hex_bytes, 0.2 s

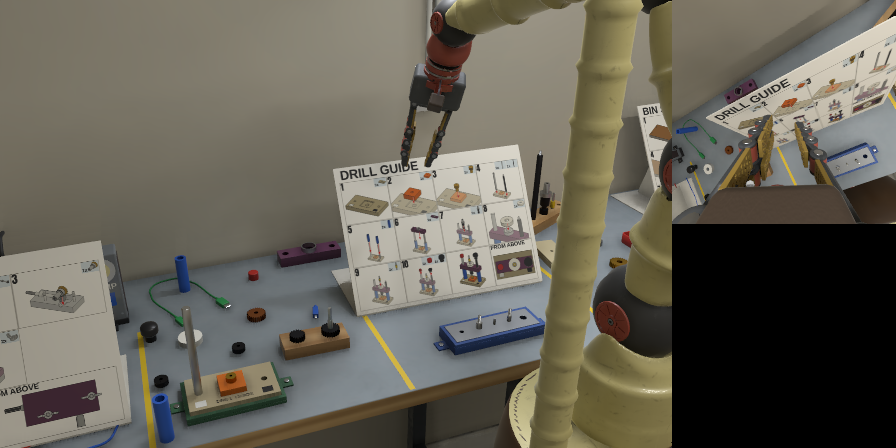R 148 457 1221, -17 94 28, 97 20 -10, 32. Base. Camera 765, -1 44 90, 100 3 0

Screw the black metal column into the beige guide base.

A189E27DE79984C5F7C18800800800
